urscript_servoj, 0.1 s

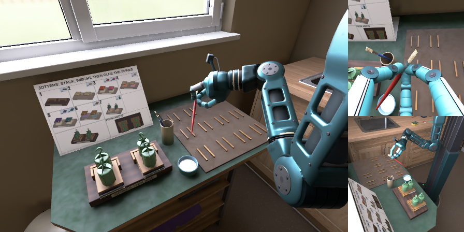R joints 11 -11 129 70 -82 88, 430 112 231, 60 39 -70, 2 -88 -47, 1, tips 0 -14 151, 5 3 152, -6 4 152. Torso joints 772. Base. Camera -103 266 551, 80 -10 -59, -14 -99 -2
servoj([0.1857, -0.1904, 2.2602, 1.2244, -1.4371, 1.5379])
rq_move(253)
set_thumb([0.000, -0.014, 0.151])
set_index([0.005, 0.003, 0.152])
set_middle([-0.006, 0.004, 0.152])
set_torso([0.772])
set_base([0.000, 0.000, 0.0000])

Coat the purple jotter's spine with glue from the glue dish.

servoj([0.0991, -0.1536, 2.2887, 1.0514, -1.5481, 1.8862])
rq_move(238)
set_thumb([0.000, 0.002, 0.142])
set_index([-0.018, -0.010, 0.135])
set_middle([0.016, -0.009, 0.135])
set_base([0.000, 0.000, -0.0005])
